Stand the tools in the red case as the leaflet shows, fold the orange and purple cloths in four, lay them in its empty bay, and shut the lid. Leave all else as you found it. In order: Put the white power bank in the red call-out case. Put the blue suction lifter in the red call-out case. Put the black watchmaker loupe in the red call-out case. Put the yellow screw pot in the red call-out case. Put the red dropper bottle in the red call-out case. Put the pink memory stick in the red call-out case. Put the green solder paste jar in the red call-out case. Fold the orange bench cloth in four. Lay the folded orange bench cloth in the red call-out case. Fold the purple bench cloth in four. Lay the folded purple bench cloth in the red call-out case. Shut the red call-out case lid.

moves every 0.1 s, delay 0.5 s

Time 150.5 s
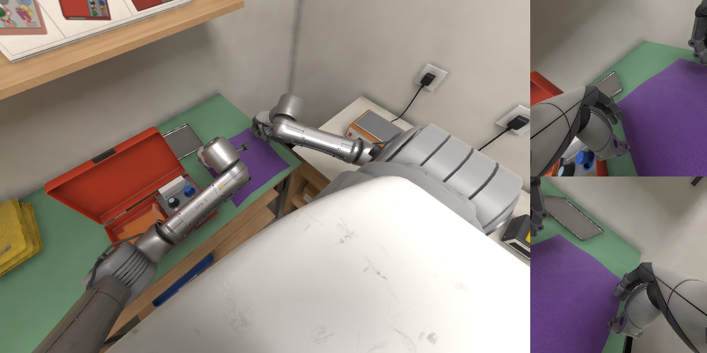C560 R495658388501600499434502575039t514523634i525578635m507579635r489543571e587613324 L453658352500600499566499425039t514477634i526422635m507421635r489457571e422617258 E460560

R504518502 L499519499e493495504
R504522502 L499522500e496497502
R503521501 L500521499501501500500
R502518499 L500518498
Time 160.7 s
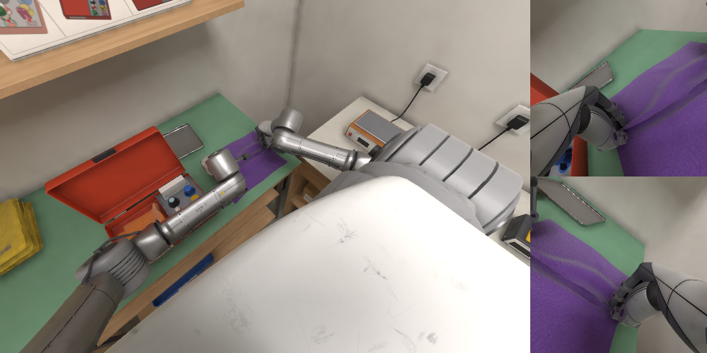C560 R497671390501600500435501576000t517540634i525553635m507552635r489547561e585618320 L453672353502600498566497425006t517461634i526439636m507438635r489457571e419615260 E460560

Rt502517494 L500505497t501493498i499504499m499502499
Rt502517494 Lt502486495i498508497m499504497r500500498
Rt502517494 L500504497t502479493i497511496m499507496r500500497
Rt502517494 Lt503478492m499508496r500500497
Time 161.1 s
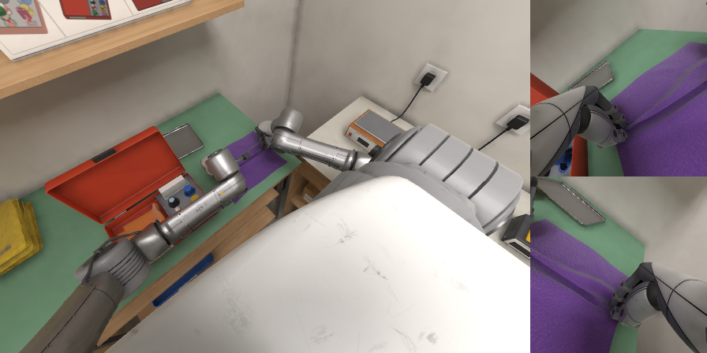C560 R497671390501600500435501576000t517540634i525553635m507553635r489547561e585618320 L453672353502600498566497425000t517459635i527444636m507443635r489457571e420615260 E460560

Rt502517494 Lt503478492r500500497
Rt502517494 Lt502478492r500500497
Rt502517494 Lt502478492r500500497
Rt502517494 Lt502478492r500499497
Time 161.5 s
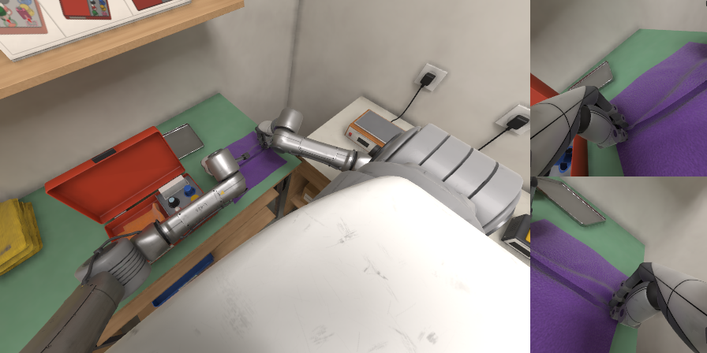C560 R497671390501600500435501576000t517540634i525553635m507553635r489547561e585618320 L453672353502600498566497425000t517459635i526445636m507445635r489456570e419615260 E460560

Rt502517494 Lt502478492r500499497
R500499499t502517494 L500503498t502479492r500499497
R500493499t502517494 L500496498t502479492r500499497
R500485499t502517494 L500489498t502479492
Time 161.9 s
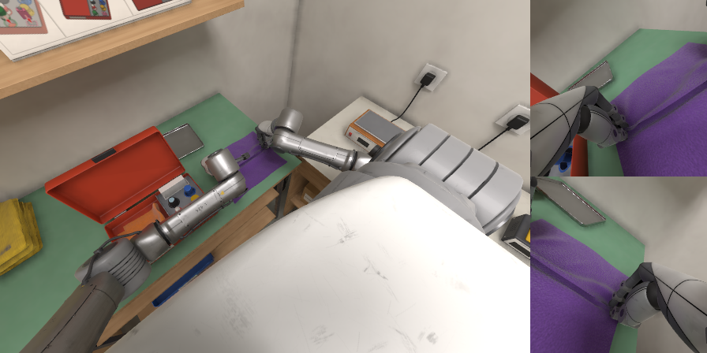C560 R497671390501600500435501576000t517540634i525553635m507553635r489547561e585618320 L453672353502600498566497425000t517459635i526445636m506445635r489456566e419615260 E460560

R500481499t502517494 L500483498t502479493r500499499
R500483498t502517494 L499483498t502479493r500499499
R500489498t502517494 L499490498t502480493
Rt502517494 Lt502480492
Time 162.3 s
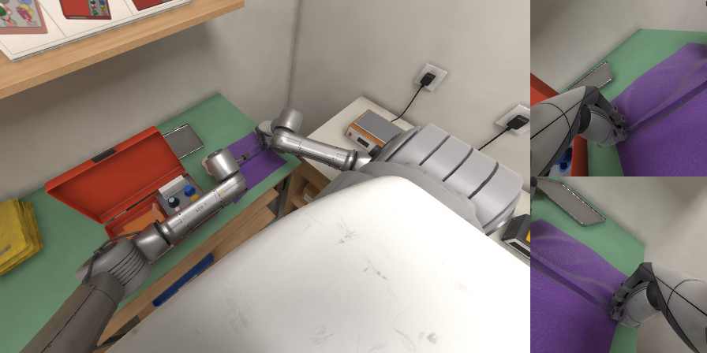C560 R497671390501600500435501576000t517540634i525553635m507552635r489547561e585618320 L453672353502600498566497425000t517458635i526445636m506445635r489455562e419615260 E460560

Rt502517494i498493497 L500499499t502480492
Rt502517494 Lt502480493
R500497499t502517494 L500497499t502480493
R499487499501500501500t502517494 L498487498502500501500t502480493
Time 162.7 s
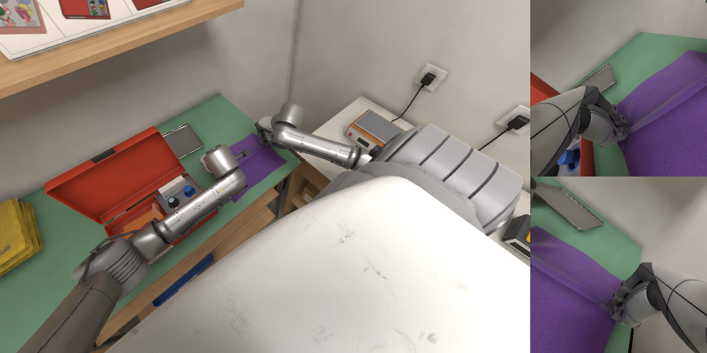C560 R497665390501600500435501576000t517540634i525553635m507552635r489547561e587615322 L453666352502600498566497425000t517457635i526444636m506445635r489454560e418614260 E460560

R497475500503500502500t502517494 L496474498503501503500t502480492e491493503
R493465503504500503500t502517494 L492463500504501504500t502480492e487489506
R489458507504500504500t502517494 L488457504506501504500t502480492e486486508
R484458511504500504500t502517494 L482457509506500505500t502480493e486484509
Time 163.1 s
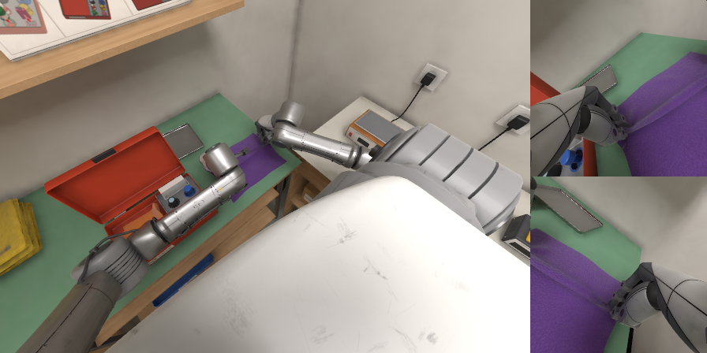C560 R497664390501600499435501576000t517540634i525553635m507552635r489547561e587615322 L453665352502600497566496425000t517457635i526444636m506445635r489454560e418614260 E460560

R481462514505500504500t502517494 L479460512505500505500t502480493e487483510
R484470512504500503500t502517494 L481469512504500504500t502480493e490485509
R488479509503500502500t502517494 L486479509503500503500t502480493
R494488504t502517494 L493488503t502480493
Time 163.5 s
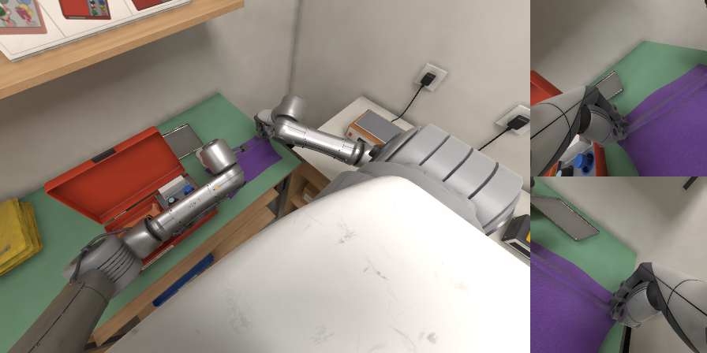C560 R495653392497600504435495576000t517540634i525553635m507552635r489547561e587613325 L450653353498600503565503424000t517457635i526444636m506445635r489454560e413610262 E460560

R499496500t502517494 L498496499t502480493
Rt502517494 Lt502480493
Rt502517494 Lt502480493i496511496m500509496
Rt502517494 Lt502480492
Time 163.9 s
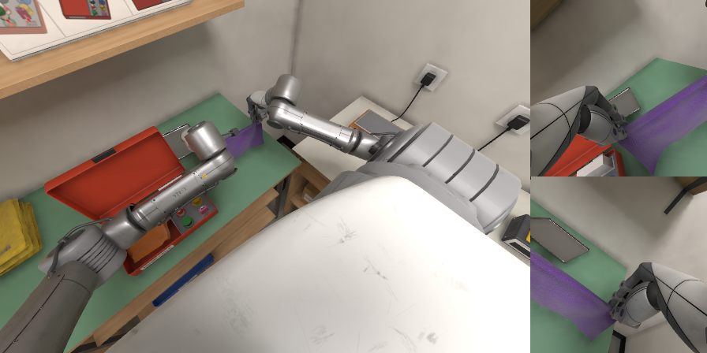C560 R487638397492599510435487575000t517540634i525553635m507552635r489547561e583611331 L442638359492599510564513425000t517457635i527444636m506445635r489454560e408604265 E460560

Rt502517494 Lt502480492i497512495
Rt502517494 Lt502479492m499509495
Rt502517494 Lt502479492
R502502497501500501500t502517494 L502502496t502479492i496511496
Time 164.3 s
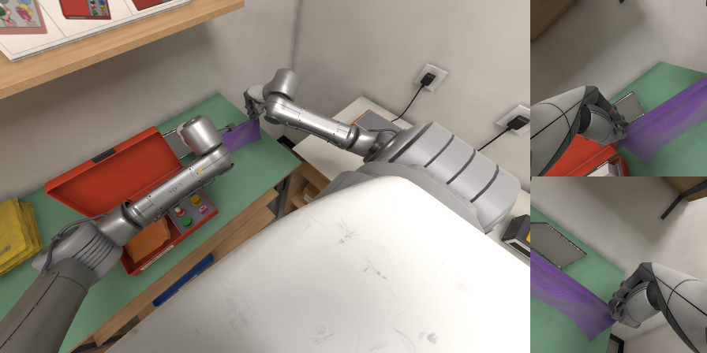C560 R486636398491599510435486575000t517540634i525553635m507552635r489547561e582610332 L441636360491599511564514425000t517457635i527444636m506445635r489454560e408604265 E460560

R507510492503500503500t502517494 L506510491503500502500t502479492
R512518486506500504500t502517494 L511519485505500504500t502479492
R516524481508500506500t502517494 L515525480507500506500t502479492
R518527478508500507500t502517494 L517527477508500507500t502479492e506517486
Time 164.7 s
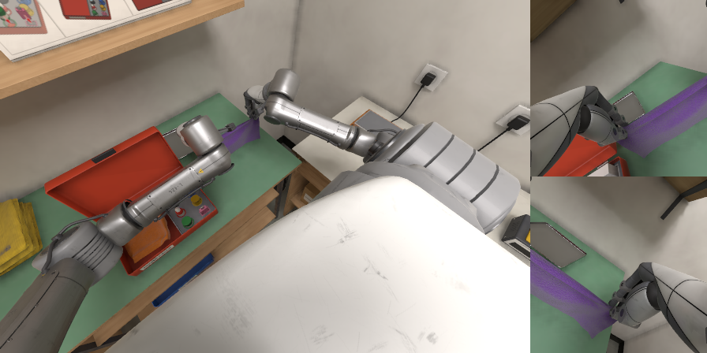C560 R486636398491599510435486575000t517540634i525553635m507552635r489547561e582611332 L441636360491599511564514425000t517457635i527445636m507445636r489454560e408604265 E460560

R520528477508500507500t502517494 L517528476508500507500t502479492e507516487
R519528478508500506500t502517494 L517528477507500507500t502479492
R518527479508500506500t502517494 L518527478507500506500t502479492
R518526479507500506500t502517494 L517526478507500506500t502479492
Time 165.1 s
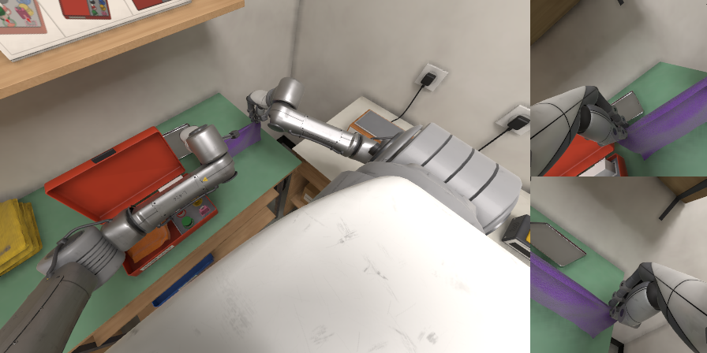C560 R489641395486598516436479574000t517540634i525553635m507552635r489547561e588616320 L444641356487598516564521426000t517457635i527445636m506445635r489454560e410609261 E460560

R519525479506500505500t502517494 L517525478506501505500t502479492
R518523479506500504500t502517494 L516524478505500504500t502479492e512511491
R517523480506501504500t502517494 L516523479504500504500t502479492
R516522481505501504500t502517494 L515521480504500504500t502479492
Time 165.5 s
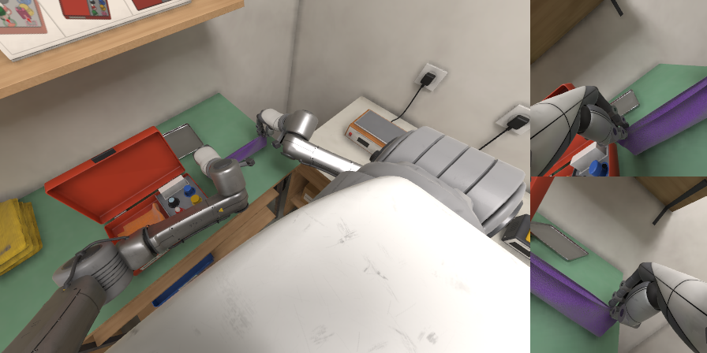C560 R496653387476593527439464571000t517540634i525553635m507552635r489547561e592624298 L451653348477593527561536429000t517457635i527445636m506445635r489454560e414616256 E460560

R515519483504500503500t502517494 L513519482504500503500t502479492
R513514486504500502500t502517494 L511515485503500503500t502479492
R507508491t502517494 L506509491t502479492
R503504496t502517494 L502503496t502479492
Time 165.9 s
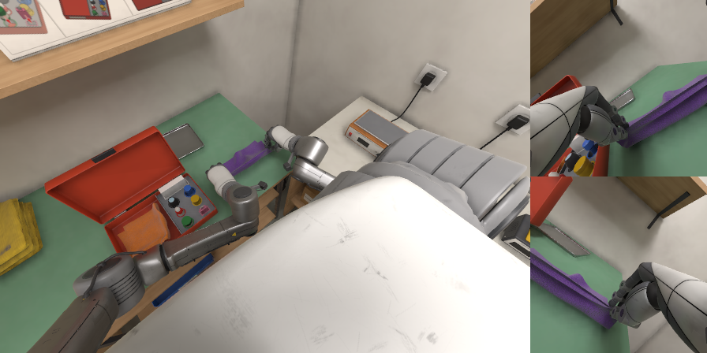C560 R503663379469588535442453567000t517540634i526553635m507552635r489547561e592627279 L458663340470589535558546433000t517457635i527445636m506445635r489454560e419622251 E460560

Rt502517494 Lt502479492
Rt502517494 Lt502479492
Rt501516495m498492496 Lt502480492i496510496
Rt500507497i499502500m499501498r500499502 L500500497t501491496i498501499m500500498r500501503
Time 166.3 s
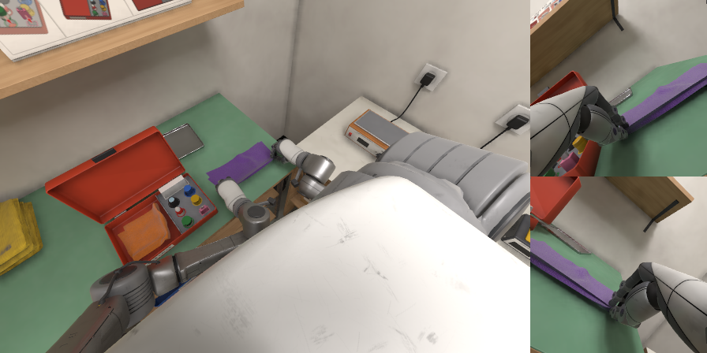C560 R508670373465585540445447564000t517540634i526553635m507552635r489547561e591628268 L463670334466585540555553435000t517457635i527445636m506445635r489454560e423625249 E460560

R501499498t498493499i501515501m500516500r500497507 Lt498508499i501486501m500486500r500503507
Rt497483500i500522501m501526501r500498507 L500500497t497519499i501480500m500480500r500503508
Rt497480501i500519500m500523500r500499506 Lt496523500i500478499m500477501r500502507
Rt498488501i500513500m500513500r500499505 Lt498515500i499487499m500487500r500500505
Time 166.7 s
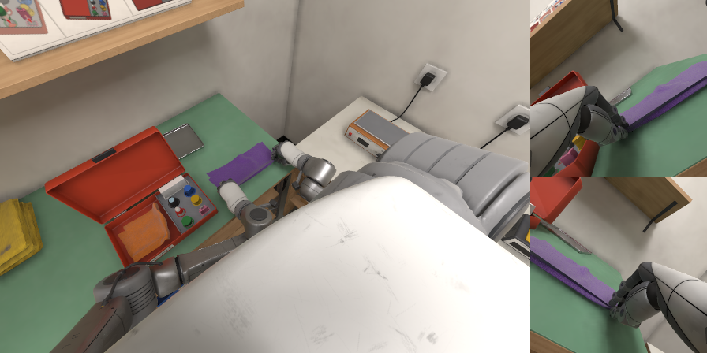C560 R508670373466585541445447564000t517540634i525553635m507552635r489547561e591628268 L463670334466585540555553435000t517457635i527445636m506445635r489454560e424625248 E460560

Rt498489501m500503500 Lt498511500m500495500
Rt498489501r500500502 Lt498511501
Rt498488501 Lt498512501
Rt498488502 Lt498513502
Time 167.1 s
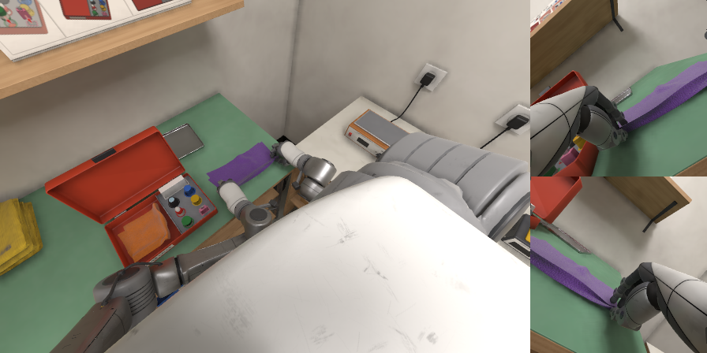C560 R508670373466585541445447564022t516532633i526570636m507572636r489544567e591628268 L463670334465585540555553435020t516466634i527430636m507429635r489457567e423625248 E460560

Rt498487502 Lt498513502
R502501498t498487502 L501501498t498514502
R502500497t498486502 L502499497t497515502
R503497495t498486502 L503496495
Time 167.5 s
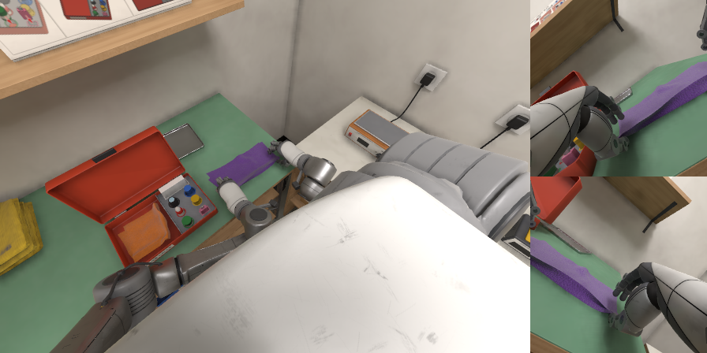C560 R508669373466585541445447564034t515528633i526579636m507578636r489544571e592628268 L463670334466585540555553435035t515472633i526421636m507421635r489457571e423625248 E460560

R504493494t498486501 L504493494500501500500t498514501
R505488493499498499500 L504488494499502499500e494497502
R503484495497495497500 L503484495497504498500t499505500e488494503
R499481499494491494500t501506500 L500482499493509496500t501493500e480491503
R496481502492488492500t502510500 L497483503491512494500t502490500e473488503
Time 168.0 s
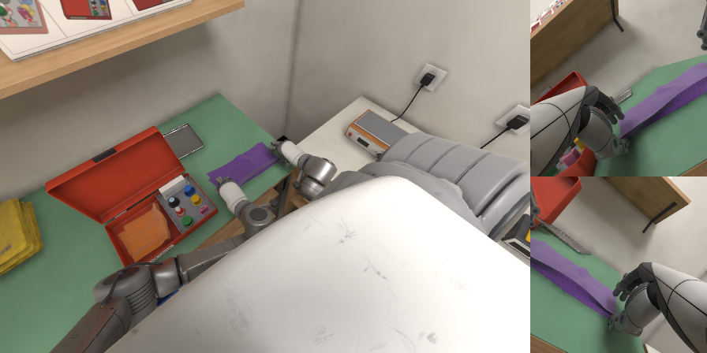C560 R509668373466585541445447564038t514524634i526579636m507578636r489544571e592628268 L464669334466585540555553435039t514477634i526421636m507421635r489457571e423625248 E460560

R495482503492486491500 L496482505490513493500t502491499e471485504
R494482504492486490500t501505499 L495482505489514493500e471483505
R492481506492486490500 L493481507489514494500t500498500e472480506
R490481509493486489500 L490482509489513495500t500499500e474478509
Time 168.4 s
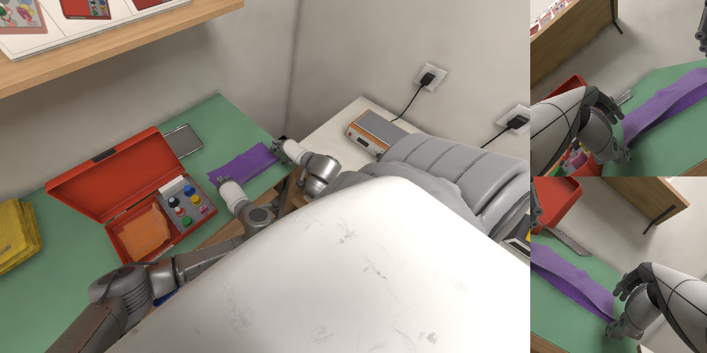C560 R510663371467587536440451563050t512512635i526579636m507578636r489544571e603620277 L465663332470587538553549431051t512488635i526421636m507421635r489457571e418623249 E460560

R488481511494486489500 L489482511488513495500
R487482513494486489500 L488483513488514496500
R487482514494486488500 L488483514488514496500
R488483513495487489500 L488484513489513497500
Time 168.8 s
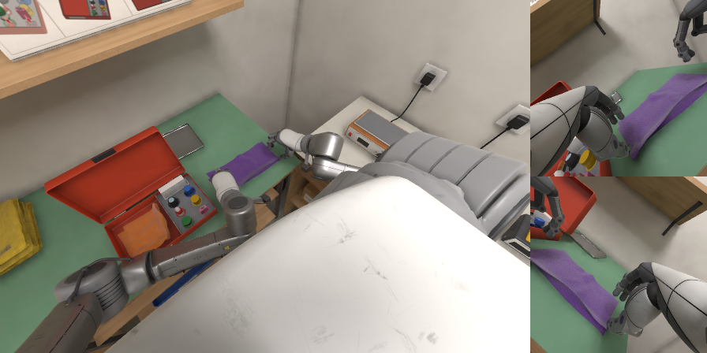C560 R508656372474595519422468554040t514522634i526579636m507578636r489544571e614599307 L464656334485595528541532414041t514478634i526421636m507421635r489457571e405616251 E460560

R491485510496489491500 L490485510491511497500
R494488506497492494500 L494489506494507497500
R497493502498496497500 L498494501497503499500
hold
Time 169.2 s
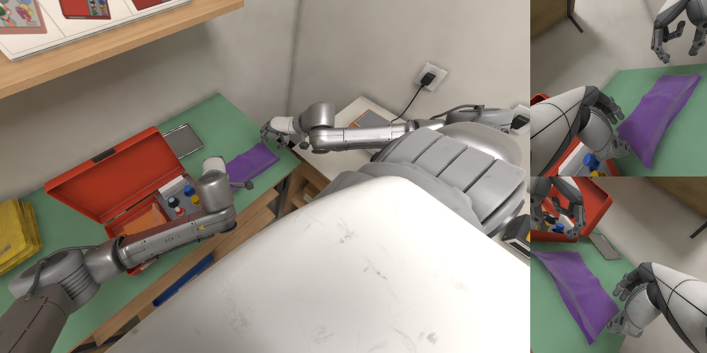C560 R503649377488599507409486538040t514523634i526579636m507578636r489544571e609573336 L459649339495599512524513404040t514477634i526421636m507421635r489457571e395605255 E460560

R500498498 L500499498
hold
hold
hold
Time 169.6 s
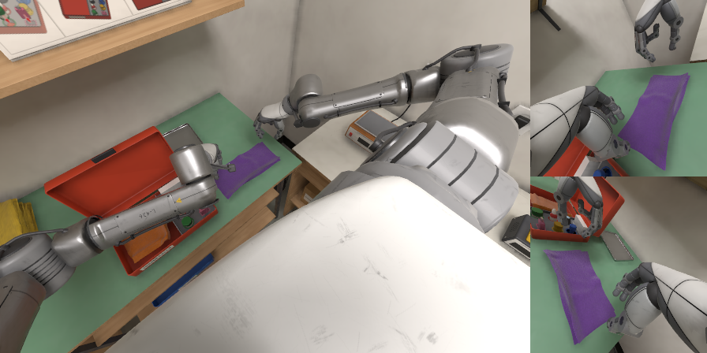C560 R501644381500600501403500525040t514523634i526579636m507578636r489544571e602561346 L457644342501600500510500401040t514477634i526421636m507421635r489457571e391597258 E460560

R498499498 L499500499
L499500498e498497501
R499499498 L499500498
hold
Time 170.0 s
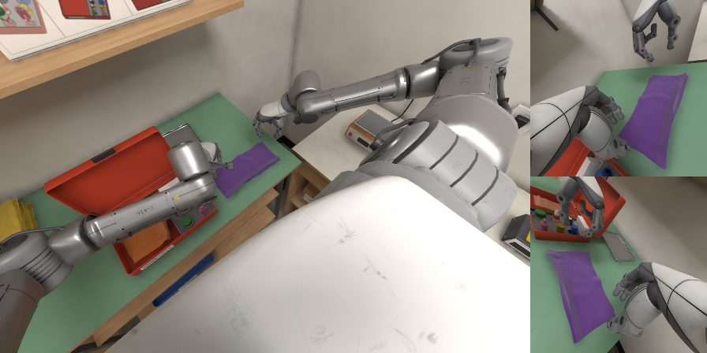C560 R501644381500600500403500525040t514523634i526579636m507578636r489544571e601560346 L456644343500600500510500400040t514477634i526421636m507421635r489457571e390597259 E460560

hold
R500499497500499500500 L500499499500501500500
R498501495500495500500 L501501502500505500500
R497504492500490500500 L502503506500510500500
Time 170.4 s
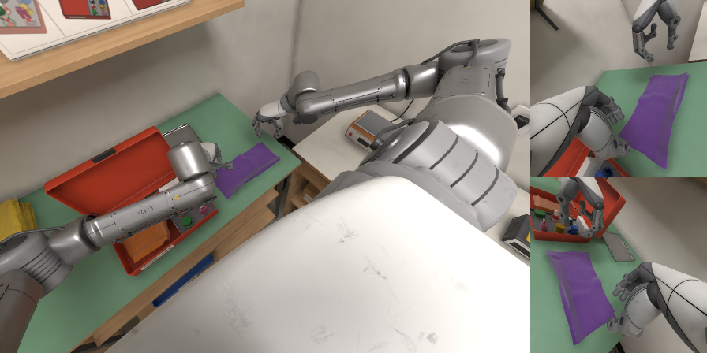C560 R500644381500600500403500525040t514523634i526579636m507578636r489544571e601561346 L456645342500600500510500401040t514477634i526421636m507421635r489457571e390596259 E460560

R496506488500486500500 L503505509500514500500
R495507486500484500500 L504507511500516499500
R494507486500483500500 L504508512500518499500
R494507486500482499500 L505507512501518500500
